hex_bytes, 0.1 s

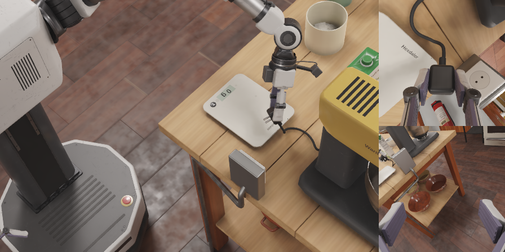R -503 1290 524, 93 36 6, -5 30 -95, 96. L 83 1400 955, -16 85 -50, 17 -47 -87, 35. Camera 2390, -9 83 55, 99 11 0

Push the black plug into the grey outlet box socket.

8008008008008008000007DD86084D83A7C071EFFF
